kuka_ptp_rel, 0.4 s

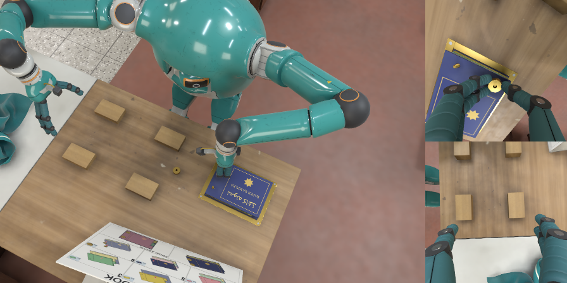R joints 82 87 -23 111 -65 100 -126, 446 -260 154, 2 33 -94, 100 -2 1, 126, tips 0 -75 145, 12 74 147, -12 74 147. L joints -26 132 61 129 -69 71 -91, 368 225 46, 0 0 -100, -92 -39 0, 15, tips 0 17 145, 12 -15 146, -12 -16 146. Torso joints 366. Base. Camera 778 312 1127, -40 -13 -91, -40 91 5

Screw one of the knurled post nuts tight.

R: PTP_REL {A1 0.07, A2 -0.01, A3 0.00, A4 0.01, A5 0.01, A6 0.03, A7 0.05}
L: PTP_REL {A1 -1.95, A2 -0.94, A3 2.16, A4 0.14, A5 -0.54, A6 0.82, A7 -29.48}
L: GRIP(0.6)
L: SET_thumb({thumb_x 0.0, thumb_y 3.3, thumb_z 1.3})
L: SET_middle({middle_x 0.0, middle_y -1.3, middle_z 0.1})
